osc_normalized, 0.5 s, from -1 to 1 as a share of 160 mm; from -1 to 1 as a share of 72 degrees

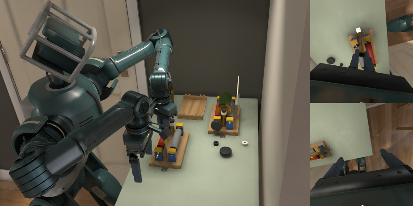R 363 -200 270, 0 -1 -100, 0 -100 1, 110. L 348 112 164, 0 0 -100, -87 50 0, 15. Base. Camera 635 -919 957, -25 81 -53, 97 23 -9

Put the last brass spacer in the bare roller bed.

[0.000, 0.000, 0.000, 0.000, 0.000, 0.000, -1.00, -0.001, 0.001, -0.046, 0.000, 0.000, 0.000, 1.00, 0.000, 0.000, 0.000]
